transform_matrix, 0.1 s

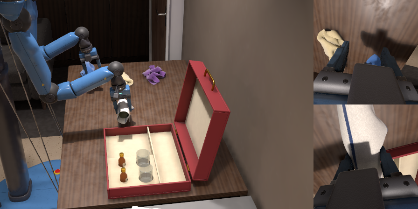R 499 -166 112, 13 1 -99, 99 -1 13, 56. L 353 214 143, 20 0 -98, -98 1 -20, 70. Base. Camera 431 -1816 1172, 12 84 -53, 99 -13 1
right matrix: 0.010 0.992 0.128 0.499 1.000 -0.011 0.005 -0.166 0.007 0.128 -0.992 0.112; gripper: 0.056
left matrix: -0.013 -0.980 0.201 0.353 -1.000 0.013 0.000 0.214 -0.002 -0.201 -0.980 0.143; gripper: 0.070
base: 0.000 0.000 0.000

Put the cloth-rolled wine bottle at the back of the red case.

right matrix: 0.001 0.990 0.140 0.528 1.000 -0.003 0.010 -0.193 0.010 0.140 -0.990 0.114; gripper: 0.046
left matrix: -0.012 -0.980 0.201 0.352 -1.000 0.013 0.000 0.214 -0.002 -0.201 -0.980 0.143
